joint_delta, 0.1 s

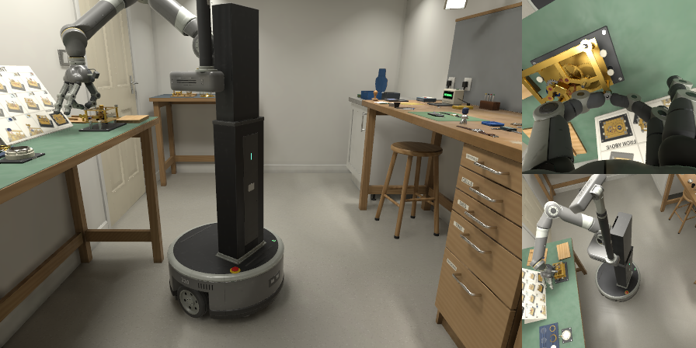R joints -14 46 49 105 -61 60 -30, 400 420 973, 0 0 -100, -17 99 0, 7, tips 0 -18 158, 30 104 172, 0 12 160, -30 103 173. Torso joints 842. Base. Camera -1026 1201 1130, 53 -79 -30, -83 -56 0

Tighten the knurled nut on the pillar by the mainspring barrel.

R497500498501501498509493t500515492i500494503m500479487r500496502 B500500500
